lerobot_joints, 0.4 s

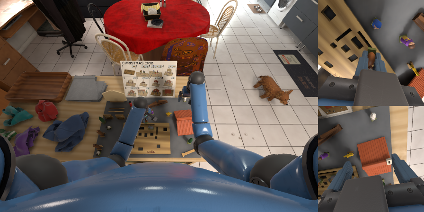R joints -4 18 97 0 -109 4, 553 -186 210, 10 0 -99, 0 -100 0, 94. L joints -18 5 96 0 -100 62, 452 96 106, 1 0 -100, 70 -71 1, 17. Torso joints 801. Base. Head 0 60. Camera 97 0 910, 50 0 -87, 0 -100 0
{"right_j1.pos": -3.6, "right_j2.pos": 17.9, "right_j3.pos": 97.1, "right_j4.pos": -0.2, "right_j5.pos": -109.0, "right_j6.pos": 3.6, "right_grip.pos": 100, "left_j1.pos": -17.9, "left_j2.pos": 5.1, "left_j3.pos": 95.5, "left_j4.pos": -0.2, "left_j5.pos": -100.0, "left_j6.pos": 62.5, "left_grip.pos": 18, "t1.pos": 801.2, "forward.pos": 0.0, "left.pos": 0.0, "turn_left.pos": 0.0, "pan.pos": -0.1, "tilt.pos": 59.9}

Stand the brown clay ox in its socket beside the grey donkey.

{"right_j1.pos": -3.6, "right_j2.pos": 18.0, "right_j3.pos": 97.0, "right_j4.pos": -0.2, "right_j5.pos": -109.0, "right_j6.pos": 3.6, "right_grip.pos": 100, "left_j1.pos": -14.9, "left_j2.pos": -0.2, "left_j3.pos": 96.4, "left_j4.pos": -0.4, "left_j5.pos": -95.8, "left_j6.pos": 94.3, "left_grip.pos": 0, "t1.pos": 801.2, "forward.pos": 0.1, "left.pos": 0.0, "turn_left.pos": 0.0, "pan.pos": -0.1, "tilt.pos": 59.9}
